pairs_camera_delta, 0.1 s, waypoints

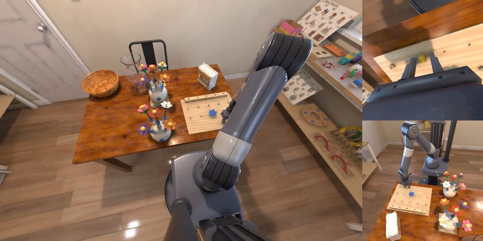R 310 7 829, 1 50 86, -98 16 -9, 37. Base. Head -8 60. Camera 745, 0 -50 -86

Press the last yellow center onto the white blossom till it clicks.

position x=+0 y=+0 z=+0 rotation rx=+0.2 ry=-0.2 rz=+0.1 grip=-37 | base forward=+0 left=+0 turn_left=+0.0 | head pan=-0.7 tilt=-0.3
